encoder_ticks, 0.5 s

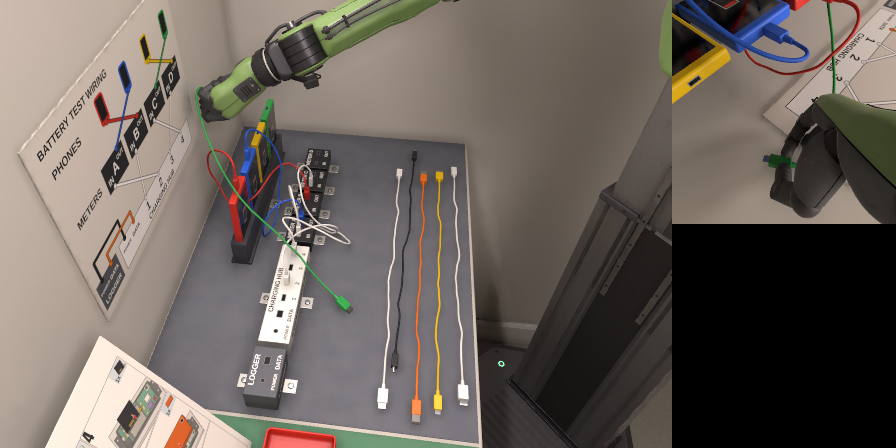R joints -11 56 77 -23 -30, 448 -664 235, 28 -91 -31, 83 39 -39, 2, tips 17 34 106, 19 57 108, 7 45 63, -10 43 56. Torso joints 927. Base. Camera 743 207 824, -38 -57 -73, -83 56 0
1919,2683,2918,1786,1706,2,17,34,106,19,57,108,7,45,63,-10,43,56,927,0,0,2048

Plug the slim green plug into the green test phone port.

1768,2781,2812,2179,1853,0,18,39,104,19,52,105,7,45,64,-10,43,56,927,0,0,2048
